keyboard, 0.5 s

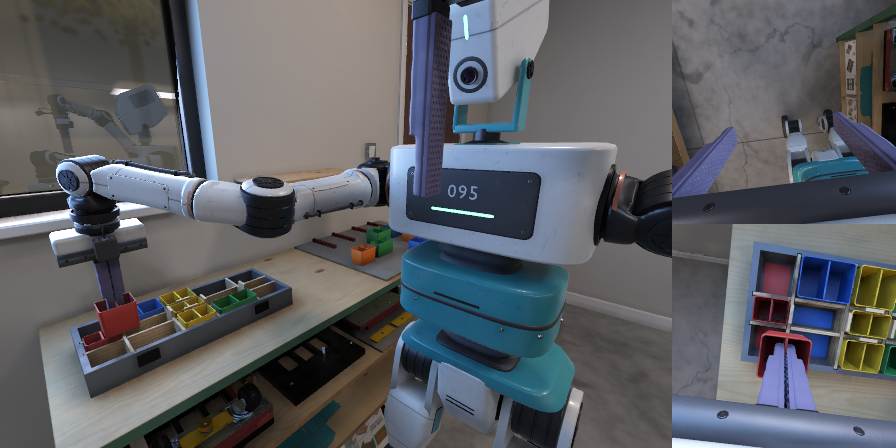R -432 305 540, -9 99 10, 70 -1 71, 2. L 120 30 188, 0 100 0, -72 0 70, 128. Base. Camera 443, 0 26 97, 100 2 0

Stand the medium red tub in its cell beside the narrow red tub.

R> a13 f15 s19 x2
